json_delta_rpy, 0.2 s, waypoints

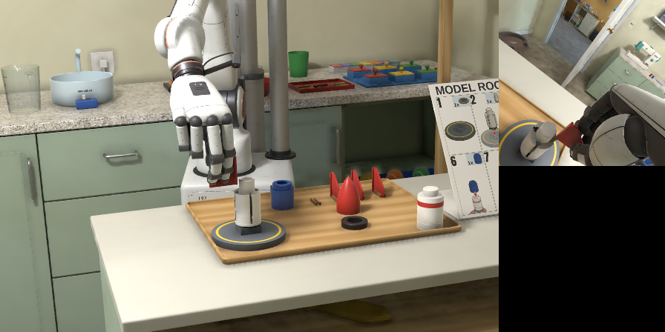R 673 16 149, 7 2 -100, 94 32 7, 0, tips 22 56 176, 34 77 178, 9 76 178, -14 60 79, -31 60 72. Base. Camera 2207 110 602, -96 -2 -28, -1 100 -3

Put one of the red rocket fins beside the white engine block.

{"arm": {"position": {"x": 0.1, "y": 0.2, "z": -4.9}, "rotation": {"roll": -0.3, "pitch": -0.3, "yaw": 0.1}, "thumb": {"thumb_x": 1.7, "thumb_y": 17.4, "thumb_z": -5.8}, "index": {"index_x": -1.7, "index_y": -7.4, "index_z": -2.8}, "middle": {"middle_x": -1.3, "middle_y": -9.2, "middle_z": -4.0}, "ring": {"ring_x": -0.2, "ring_y": 0.3, "ring_z": -0.2}, "little": {"little_x": 0.5, "little_y": 0.0, "little_z": -0.2}}, "base": {"forward": -0.1, "left": 0.2, "turn_left": 0.0}}
